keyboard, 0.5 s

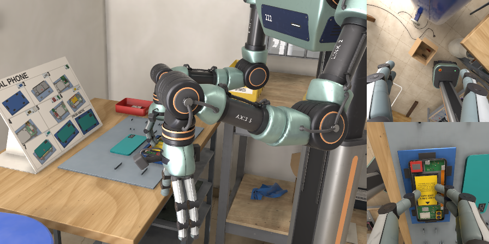R -57 586 1267, -2 100 1, -94 -2 34, 27, tips 0 -23 146, 12 22 147, -12 22 147. L 1 453 676, 0 100 0, -33 0 95, 126, tips 0 75 145, 12 -74 147, -12 -74 147. Base. Camera 629, 1 37 93, 100 -3 0

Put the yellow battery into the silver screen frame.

R> z8 thumb 0 -21 6 index 0 17 5 middle 0 17 4
